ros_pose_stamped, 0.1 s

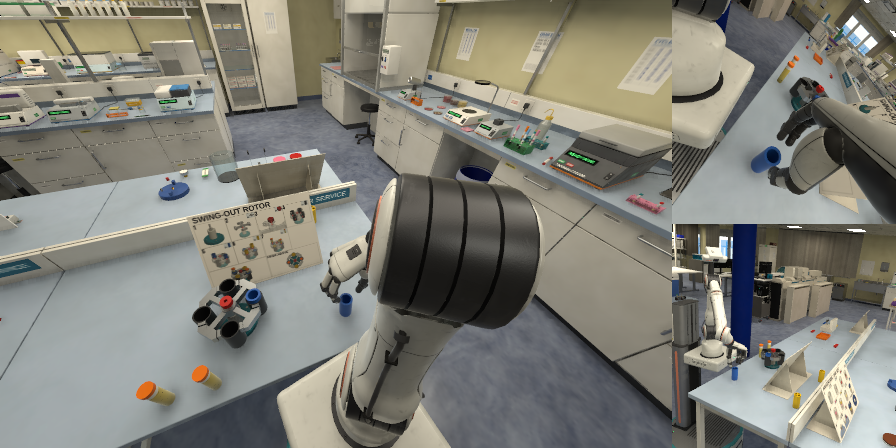R 312 -103 126, 0 2 -100, 21 98 2, 54, tips 22 29 176, 34 104 178, 9 104 178, -14 57 94, -30 55 85. Base. Camera 12 114 759, 63 -37 -68, -50 -86 0
pose: {position: {x: 0.3121, y: -0.1029, z: 0.1259}, orientation: {x: 0.103, y: 0.995, z: 0.011, w: 0.001}}
gripper: {position: 0.0539}
thumb: {thumb_x: 0.0216, thumb_y: 0.0291, thumb_z: 0.1764}
index: {index_x: 0.0338, index_y: 0.1042, index_z: 0.1782}
middle: {middle_x: 0.0089, middle_y: 0.1043, middle_z: 0.1780}
ring: {ring_x: -0.0138, ring_y: 0.0568, ring_z: 0.0939}
little: {little_x: -0.0300, little_y: 0.0552, little_z: 0.0846}
base: {forward: 0.0000, left: 0.0000, turn_left: 0.000}

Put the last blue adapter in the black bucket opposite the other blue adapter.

pose: {position: {x: 0.3123, y: -0.1030, z: 0.1263}, orientation: {x: 0.102, y: 0.995, z: 0.007, w: 0.000}}
gripper: {position: 0.0538}
thumb: {thumb_x: 0.0217, thumb_y: 0.0293, thumb_z: 0.1764}
index: {index_x: 0.0338, index_y: 0.1045, index_z: 0.1782}
ring: {ring_x: -0.0139, ring_y: 0.0568, ring_z: 0.0938}
little: {little_x: -0.0301, little_y: 0.0553, little_z: 0.0844}
base: {forward: -0.0002, left: 0.0000, turn_left: 0.000}
